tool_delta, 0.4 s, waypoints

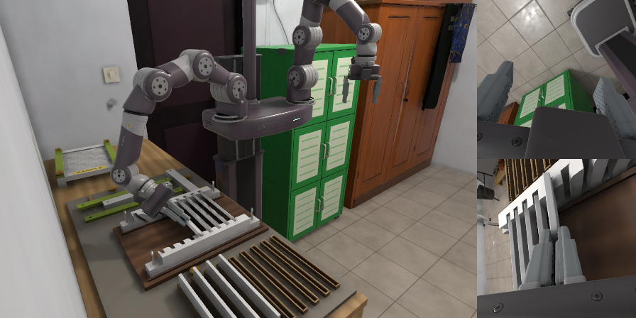R -171 506 731, 77 59 -24, -62 64 -45, 7. L 440 238 1084, 0 100 0, -99 0 16, 94. Base. Camera 592, -1 39 92, 100 2 0

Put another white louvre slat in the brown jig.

R485500517501499500493 L500500500500500500500 B500500500
